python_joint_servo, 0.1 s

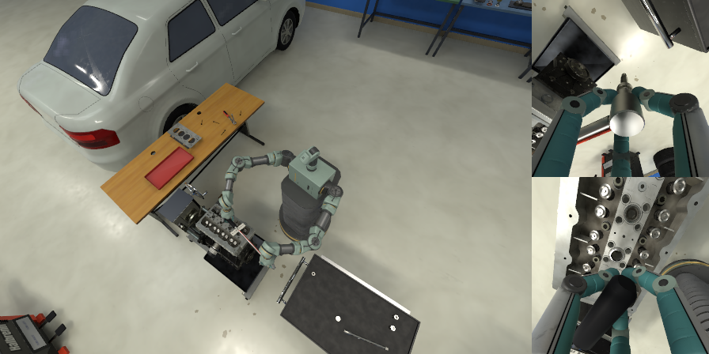R joints 112 31 -111 74 128 -87 -115, 651 -223 1014, 25 3 -97, -97 0 -25, 4, tips 0 -10 147, 9 5 146, -9 5 146. L joints 92 19 -65 59 121 -137 -4, 660 185 1039, 16 5 -99, 2 100 6, 15, tips 0 23 145, 12 -5 146, -9 -3 145. Torso joints 320. Base. Camera 732 421 2515, -30 -40 -87, -70 70 -9
right.servo_j([1.949, 0.542, -1.943, 1.288, 2.232, -1.523, -1.999])
right.gripper.move(0.004)
right.move_thumb(0.000, -0.010, 0.147)
right.move_index(0.009, 0.005, 0.146)
right.move_middle(-0.009, 0.005, 0.146)
left.servo_j([1.612, 0.333, -1.128, 1.038, 2.115, -2.395, -0.074])
left.gripper.move(0.015)
left.move_thumb(0.000, 0.023, 0.145)
left.move_index(0.012, -0.005, 0.146)
left.move_middle(-0.009, -0.003, 0.145)
torso.move(0.320)
base.move(0.000, 0.000, 0.000)

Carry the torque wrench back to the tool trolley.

right.servo_j([1.952, 0.543, -1.943, 1.289, 2.236, -1.525, -1.997])
right.gripper.move(0.001)
right.move_thumb(0.000, -0.008, 0.146)
right.move_index(0.008, 0.005, 0.146)
right.move_middle(-0.008, 0.001, 0.145)
left.servo_j([1.615, 0.333, -1.132, 1.039, 2.118, -2.400, -0.072])
left.gripper.move(0.026)
left.move_thumb(-0.001, -0.012, 0.121)
left.move_index(-0.014, 0.017, 0.124)
left.move_middle(0.021, 0.020, 0.115)
base.move(-0.002, 0.009, 0.003)
